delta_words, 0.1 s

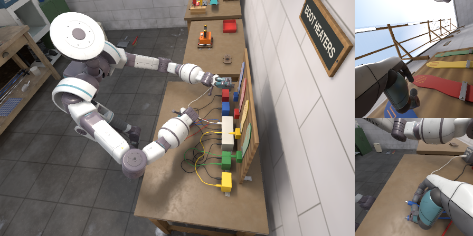R -128 1108 856, -51 86 0, 26 15 95, 0, tips 24 43 133, 28 69 136, 9 54 85. L 240 806 861, 84 -16 -52, 45 73 50, 11, tips 24 -36 133, 26 -80 136, 9 -54 93. Base. Camera 1127, -9 78 62, 99 11 0

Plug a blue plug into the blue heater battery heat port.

R up 21 tipaway 0t501505497i500493496m500500496 L right 0 open 1m500500500 B500500500
